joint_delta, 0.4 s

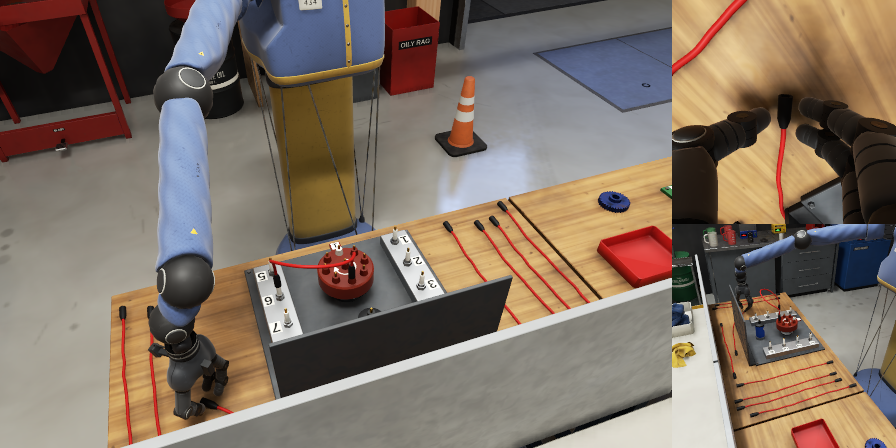R joints 84 25 -123 25 -68 29 -43, 998 -551 41, -1 1 -100, -77 64 1, 27, tips 0 -25 176, 15 24 178, -15 24 178. Torso joints 834. Base. Camera 1603 -412 1003, -72 20 -67, 30 95 -4

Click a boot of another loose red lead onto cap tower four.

R482480473464520530504501t500500500i500500500m500500500 B500500500
